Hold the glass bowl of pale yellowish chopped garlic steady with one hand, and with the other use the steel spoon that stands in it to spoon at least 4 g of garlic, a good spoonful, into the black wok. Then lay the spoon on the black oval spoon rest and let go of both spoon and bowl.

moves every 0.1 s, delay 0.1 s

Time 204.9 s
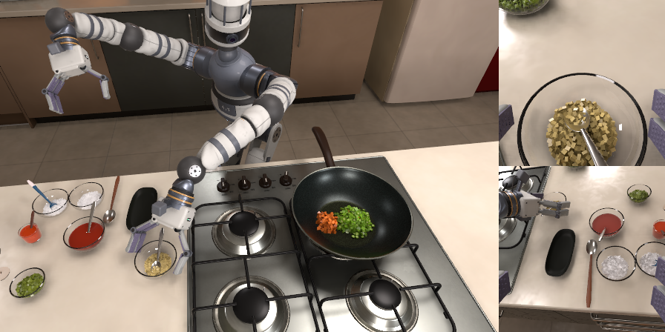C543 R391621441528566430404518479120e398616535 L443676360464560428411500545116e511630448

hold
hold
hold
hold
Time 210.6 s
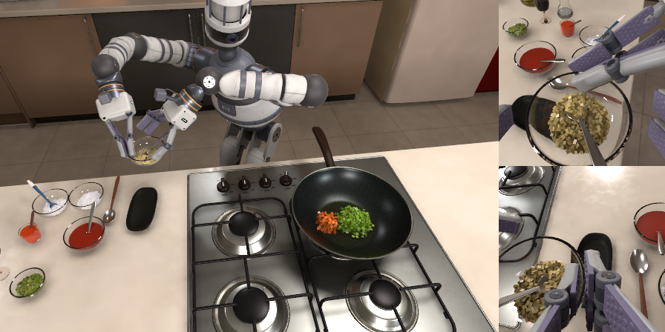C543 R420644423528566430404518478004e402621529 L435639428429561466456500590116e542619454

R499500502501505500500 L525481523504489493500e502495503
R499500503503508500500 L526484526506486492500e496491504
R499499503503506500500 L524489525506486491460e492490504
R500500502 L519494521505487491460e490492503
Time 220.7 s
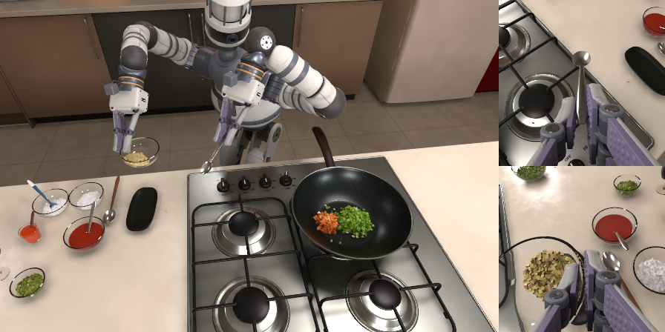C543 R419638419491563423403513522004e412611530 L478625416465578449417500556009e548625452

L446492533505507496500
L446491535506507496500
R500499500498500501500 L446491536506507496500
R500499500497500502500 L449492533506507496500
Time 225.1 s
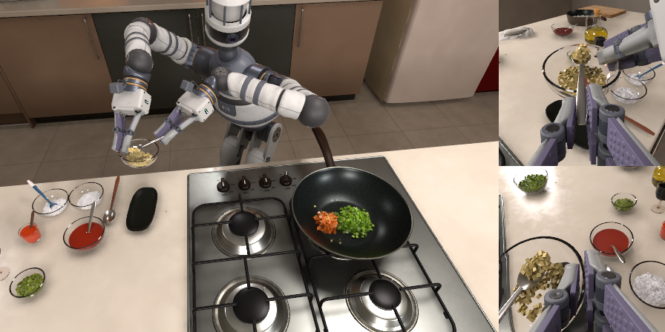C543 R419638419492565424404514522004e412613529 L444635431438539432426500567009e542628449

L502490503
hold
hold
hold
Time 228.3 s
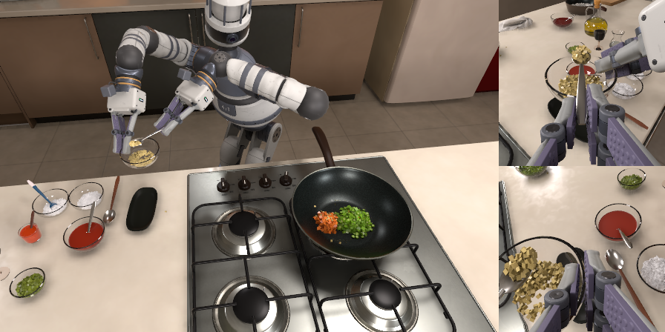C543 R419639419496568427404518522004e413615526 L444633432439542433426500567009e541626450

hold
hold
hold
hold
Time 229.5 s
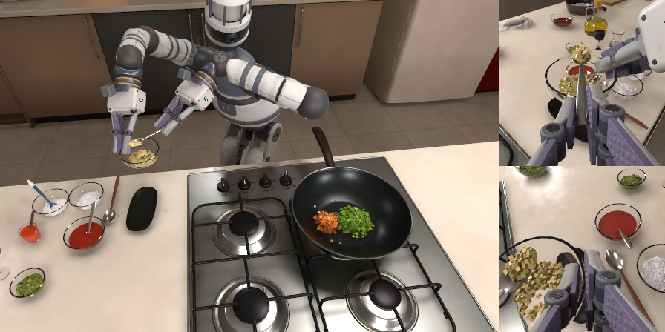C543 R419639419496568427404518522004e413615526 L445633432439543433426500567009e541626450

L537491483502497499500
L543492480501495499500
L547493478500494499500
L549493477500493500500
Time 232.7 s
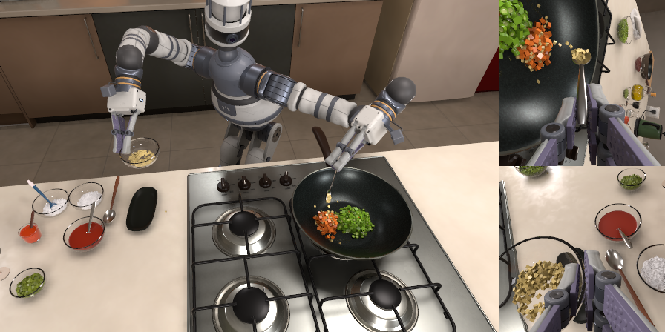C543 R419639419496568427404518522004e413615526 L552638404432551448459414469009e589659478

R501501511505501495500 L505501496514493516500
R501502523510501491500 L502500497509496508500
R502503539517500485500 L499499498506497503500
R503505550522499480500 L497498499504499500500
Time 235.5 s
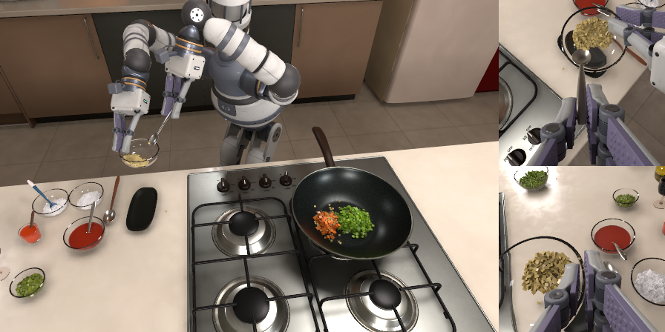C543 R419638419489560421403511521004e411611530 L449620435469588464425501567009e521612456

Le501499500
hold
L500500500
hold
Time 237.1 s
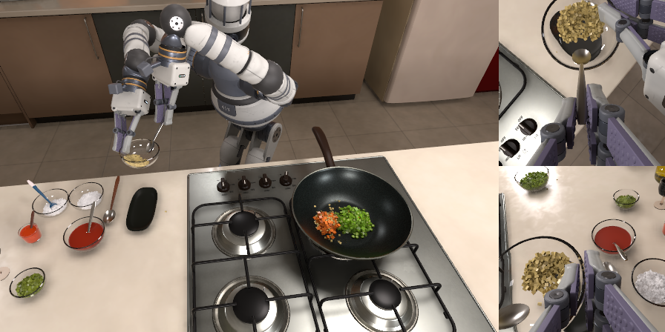C543 R419638419489560420403511521004e411611531 L445626433480595477426500567009e510611459

L498507497498500502500e508501497
L499508499495500505500
L500509500491500509500
L500510500489500511500
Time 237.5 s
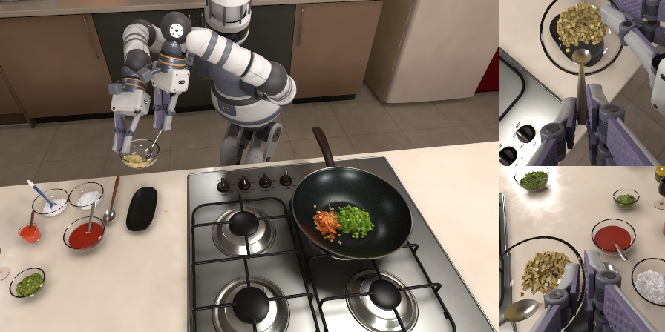C543 R419638419489560420403511521004e411611531 L444629432474592470425501567009e516613457

L499511498489501511500
L497511496490501510500
L496510495490500509500
L495509495491500509500
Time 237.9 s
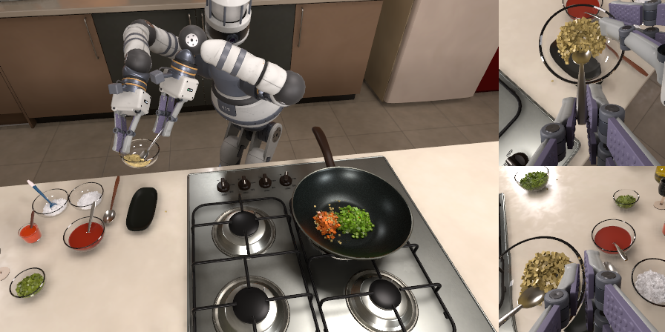C543 R419638419489560420403511521004e411611530 L443634431461581456426501567009e526617453

L495508495492500508500
R500500500499500501500 L495507495492500508500
R500499500496500503500 L496507496491500508500
R500497501493500506500 L499508498490500509500
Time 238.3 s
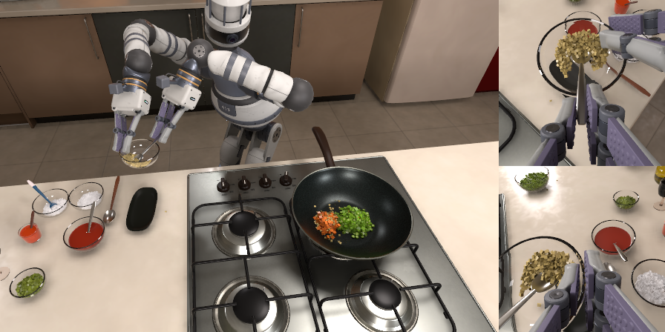C543 R419638419488557419403510521004e411610531 L441637429452569446425500567009e532621451

R500497501489500510500 L500509500488500511500
R500497501488500512500 L501509500487501513500
R501498501490500510500e508488508 L500508500487501512500
R501498501493500507500 L501507501489500509500
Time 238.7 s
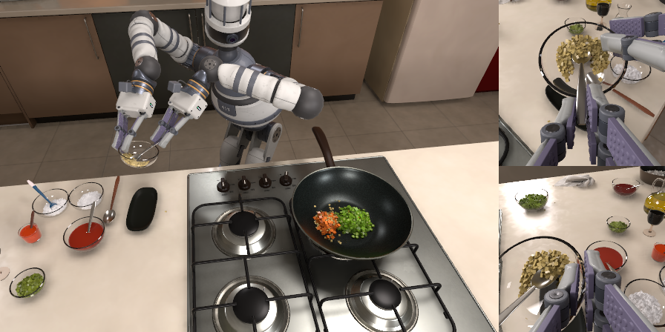C543 R419636419481542411402498520004e414605535 L442641428442549435426500567009e539627449

R500500500498500502500 L501504502491500508500
R500501500503500497500 L502502503493500507500
R499501499509500491500 L503498504494500506500
R499502499514500487500 L504493505
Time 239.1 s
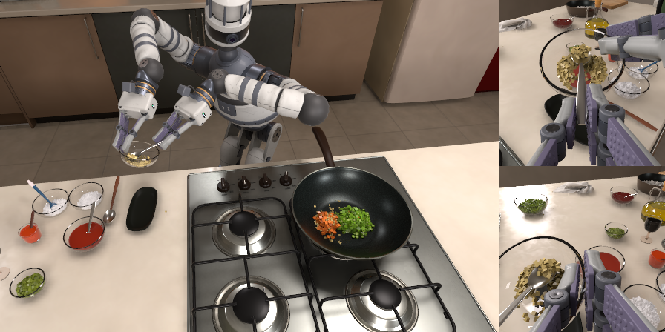C543 R419637419482546413402500521004e413606535 L442641430437535430426500567009e542630449

R499504499518500483500 L506481505503500497500
R500505500519500481500 L506470506508500492500e495484505
R501504500513500487500 L504476505507500493500e493490502
R501502500505500495500 L501491503503500497500e496497500
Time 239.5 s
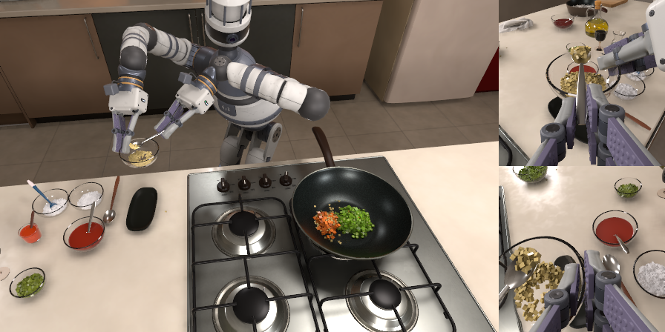C543 R419638419495568427404517522004e413615527 L445632432440544433426500567009e541626450

hold
hold
hold
hold
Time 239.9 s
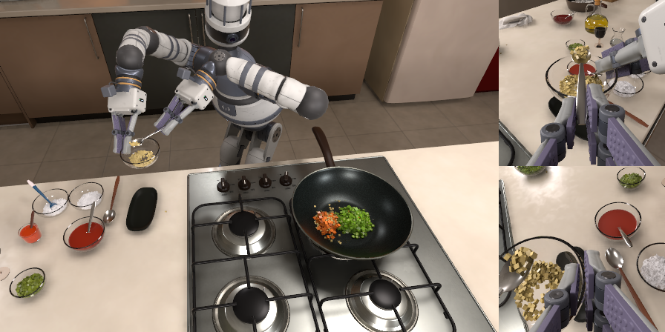C543 R419639419495568427404518523004e414615526 L445632432440544433426500567009e541626450

hold
hold
hold
hold
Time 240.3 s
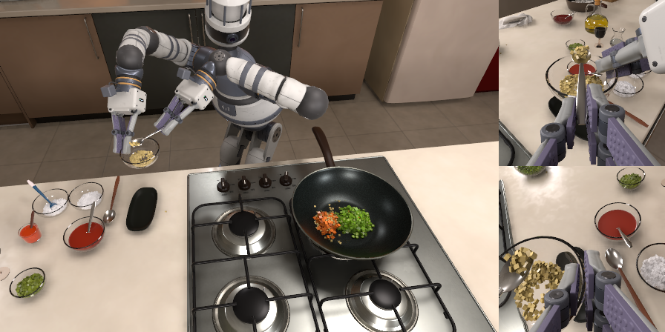C543 R419639419495568427404517523004e414615526 L445632432440544433426500567009e541626450

hold
hold
hold
hold
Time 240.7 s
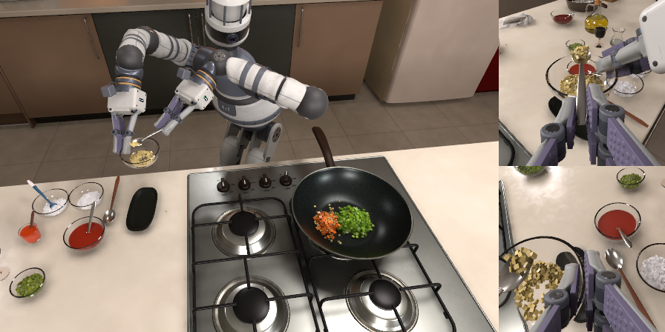C543 R419639419495568427404517523004e414615526 L445632432440544433426500567009e541626450

hold
hold
hold
hold
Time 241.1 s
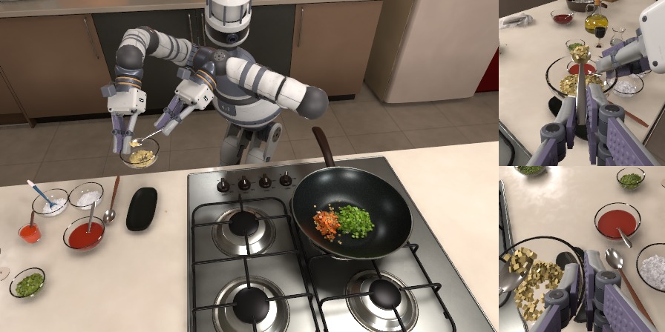C543 R419639419495568427404517523004e414615526 L445632432440544433426500567009e541626450

hold
hold
hold
hold
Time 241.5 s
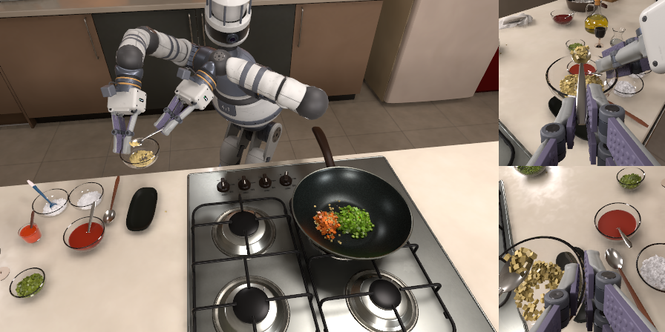C543 R419639419495568427404517523004e414615526 L445632432440544433426500567009e541626450

hold
hold
hold
hold
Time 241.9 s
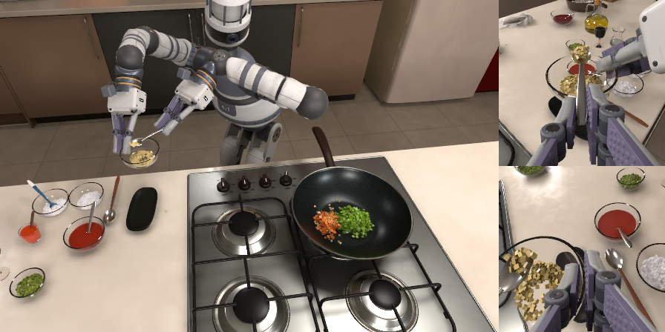C543 R419639419495568427404517523004e414615526 L445632432440544433426500567009e541626450

hold
hold
hold
hold
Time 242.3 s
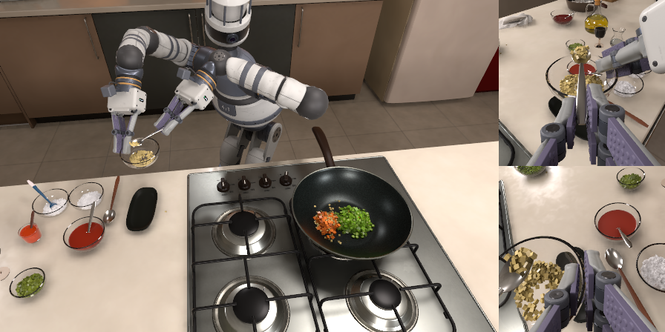C543 R419639419495568427404517523004e414615526 L445632432440544433426500567009e541626450

hold
hold
hold
hold
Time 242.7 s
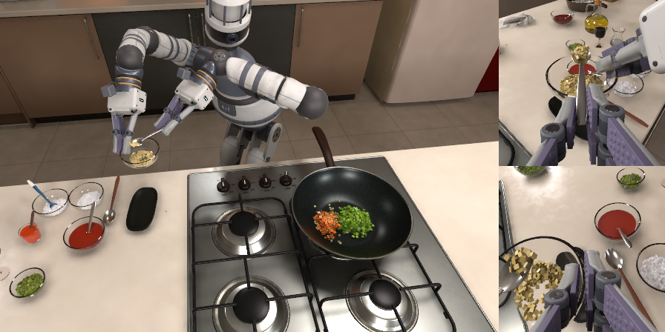C543 R419639419495568427404517523004e414615526 L445632432440544433426500567009e541626450

hold
hold
hold
hold
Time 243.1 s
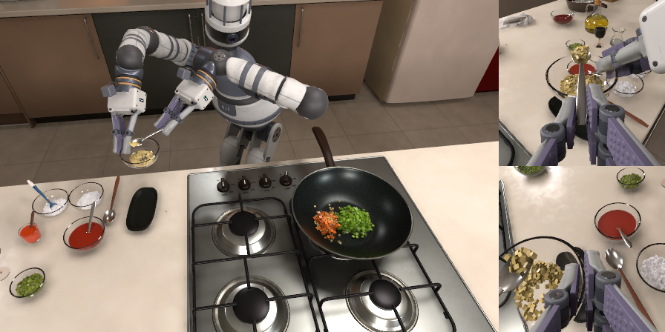C543 R419639419495568427404517523004e414615526 L445632432440544433426500567009e541626450

hold
hold
hold
hold
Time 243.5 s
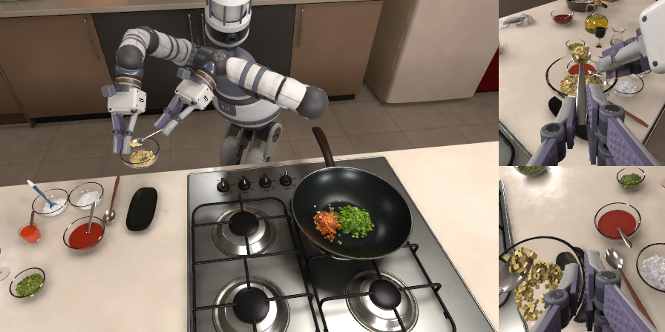C543 R419639419495568427404517523004e414615526 L445632432440544433426500567009e541626450

hold
hold
hold
hold
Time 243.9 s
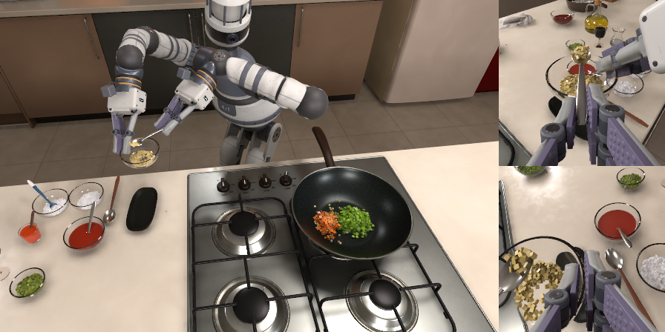C543 R419639419495568427404517523004e414615526 L445632432440544433426500567009e541626450

hold
hold
hold
hold
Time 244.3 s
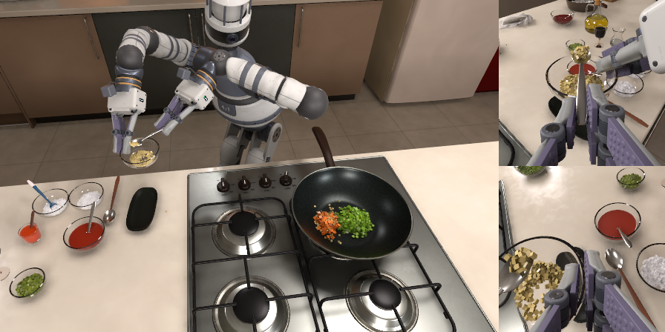C543 R419639419495568427404517523004e414615526 L445632432440544433426500567009e541626450

hold
hold
hold
hold
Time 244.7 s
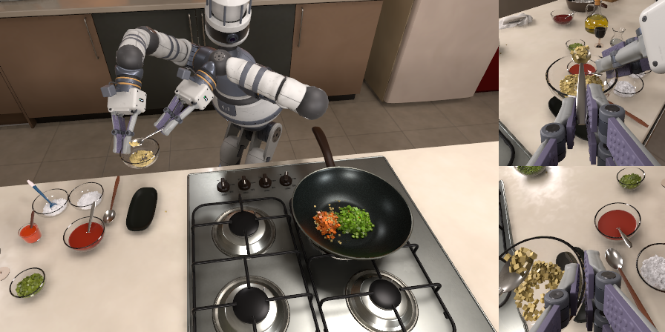C543 R419639419495568427404517523004e414615526 L445632432440544433426500567009e541626450

hold
hold
hold
hold
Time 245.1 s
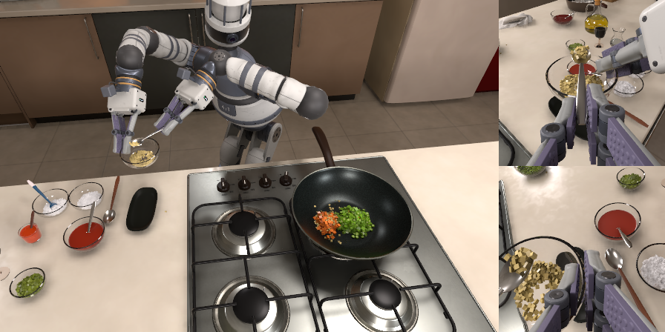C543 R419639419495568427404517523004e414615526 L445632432440544433426500567009e541626450

hold
hold
hold
hold
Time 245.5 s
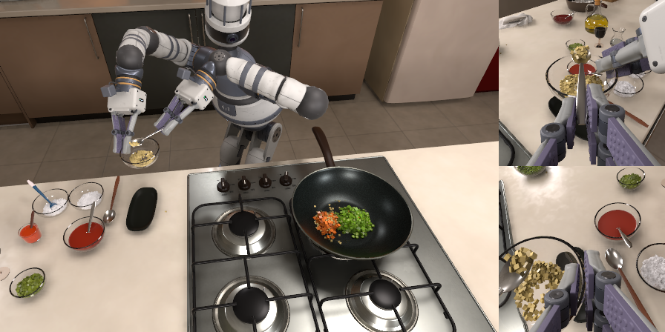C543 R419639419495568427404517523004e414615526 L445632432440544433426500567009e541626450

hold
hold
hold
hold
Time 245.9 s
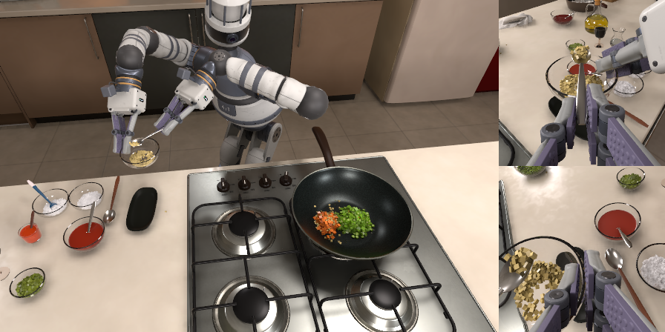C543 R419639419495568427404517523004e414615526 L445632432440544433426500567009e541626450

hold
hold
hold
hold
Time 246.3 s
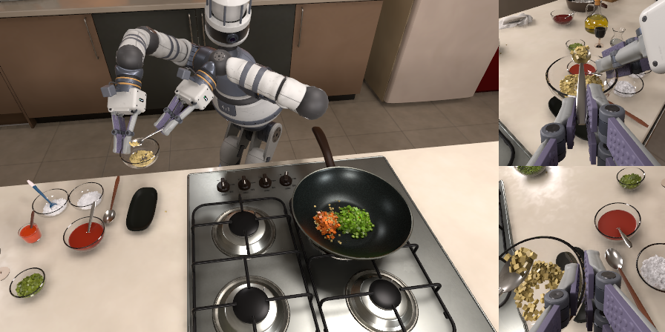C543 R419639419495568427404517523004e414615526 L445632432440544433426500567009e541626450

hold
hold
hold
hold
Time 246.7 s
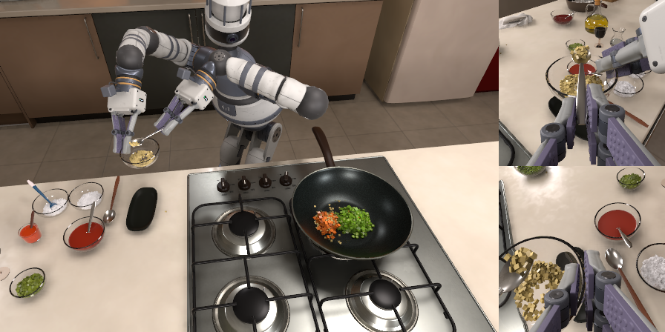C543 R419639419495568427404517523004e414615526 L445632432440544433426500567009e541626450

hold
hold
hold
hold
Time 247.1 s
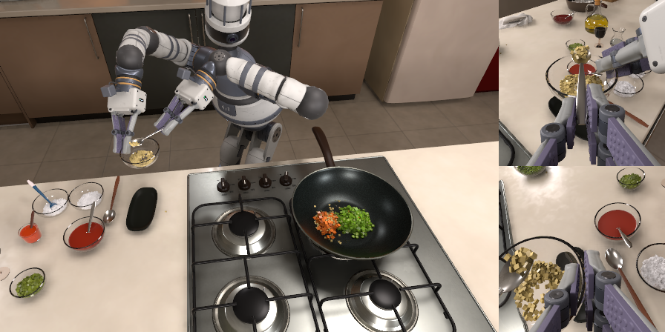C543 R419639419495568427404517523004e414615526 L445632432440544433426500567009e541626450

hold
hold
hold
hold
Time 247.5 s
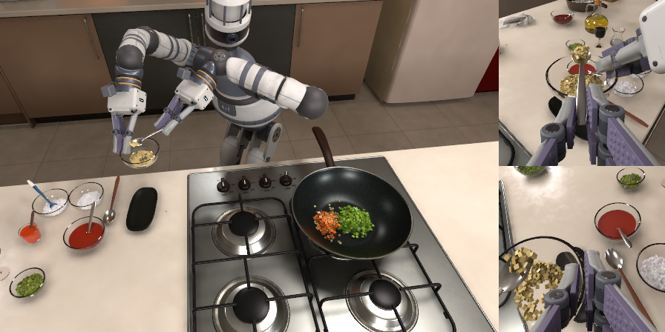C543 R419639419495568427404517523004e414615526 L445632432440544433426500567009e541626450

hold
hold
hold
L513496494501499500500
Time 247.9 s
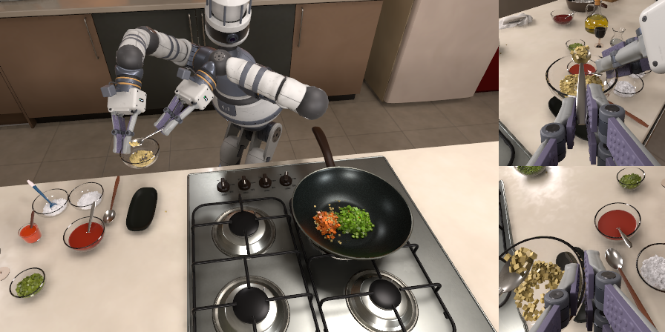C543 R419639419495568427404517523004e414615526 L445632432440544433426500567009e541626450

L526493488502498499500
L537492483502497499500
L542492480501496499500
L546493478500494499500
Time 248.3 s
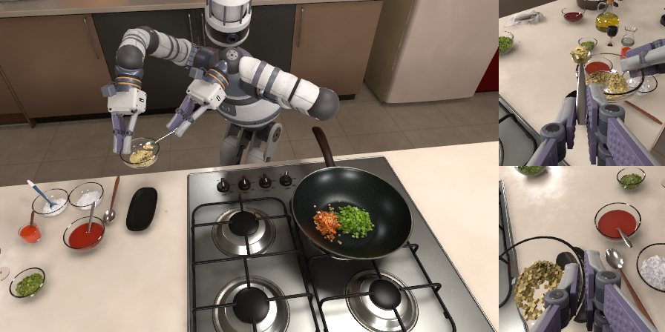C543 R419639419495568427404518523004e413615526 L458629426443546432424499564009e552629452

L549494477500493499500
L550494476500493499500
L550495477500493500500
L550496480500492500500
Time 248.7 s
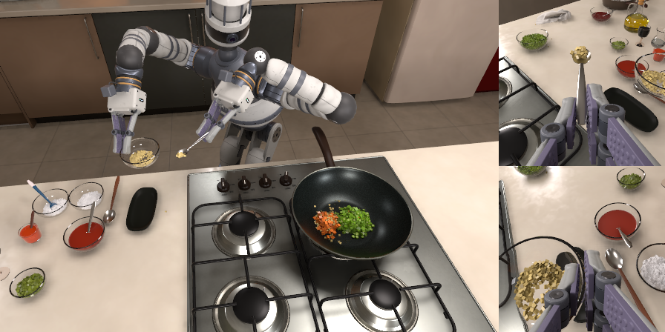C543 R419639419495568427404518523004e413615526 L479627416449546428418500557009e566635457

L550498485500493500500
L551501491500493499500
L552504496500493499500
L551505498500494500500
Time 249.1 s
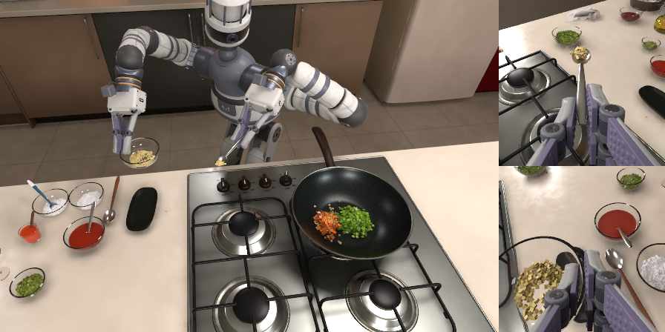C543 R419639419495568427404518523004e413615526 L497627412455546423414500550009e574641462

L551505499500494500500
L552506500500494499500
L552506500501493499500
Re500500501 L550507498501494499500e515519520
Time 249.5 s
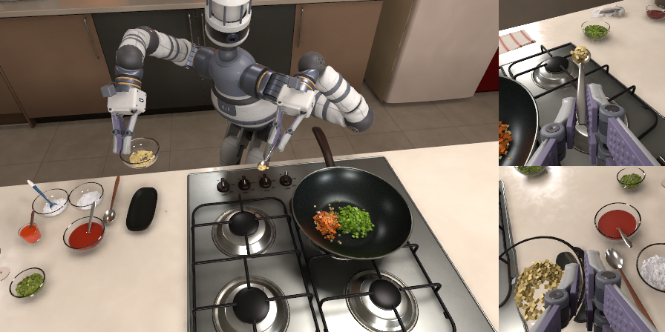C543 R419639419495568427404518523004e413615526 L521629412463546420409500542009e585654472

L548509496502495499500
L544513494503497498500
L540514492505498499500e510511516
L534515492507497502500e508506515
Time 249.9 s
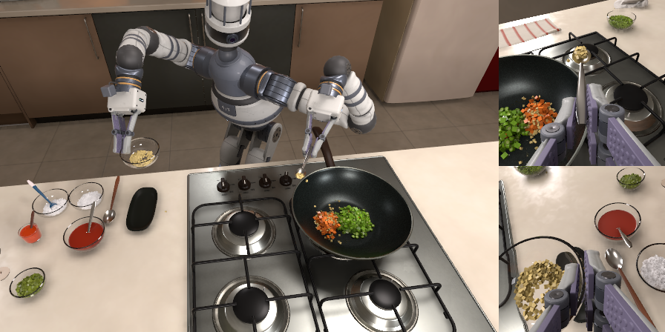C543 R419639419495568427404517523004e414615526 L540634410467550420408499538009e590661480

L527513493510496506500
L517508495513495513500
L509505497517493519500
L504501498519491524500
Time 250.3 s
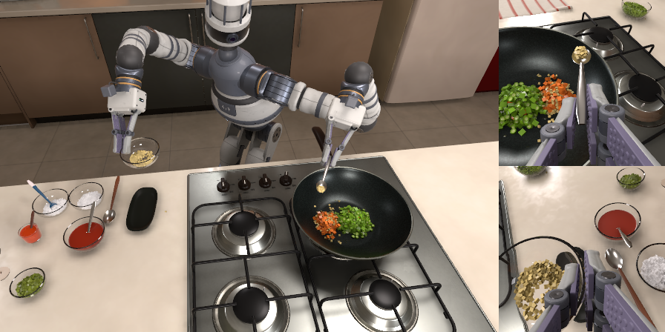C543 R419639419495568427404517523004e414615526 L548638407462558428407477530009e591661481

L502499498520490526500
R500499500 L502499497520490527500
L504499497520490527500
L505499496520490527500
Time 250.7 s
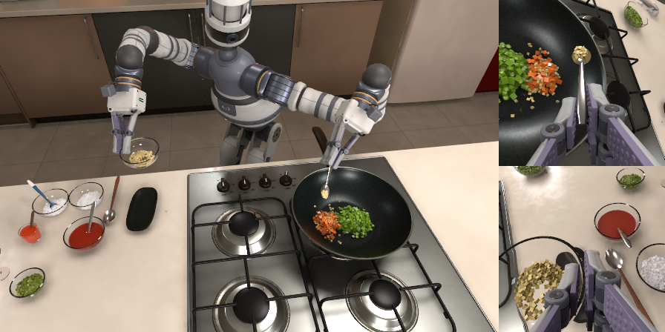C543 R419638419495568427404517523004e414615526 L550638406448560440422438505009e589659478

R498500503 L505499496520490527500
R490501514500498500500 L506500495520490527500
R481502528500496500500 L507500494520490527500
R476502536500495499500 L508501495520491527500
